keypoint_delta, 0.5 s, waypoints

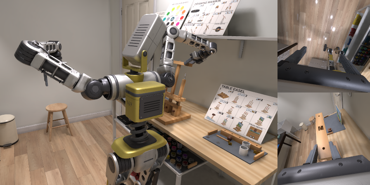R 362 190 1380, -54 58 62, 83 21 52, 36. L -468 283 1083, 0 100 0, 84 0 54, 110. Base. Camera 612, 1 29 96, 100 -3 0

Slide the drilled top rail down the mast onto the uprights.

R490547494531510518472495480 L500500500 B500500500
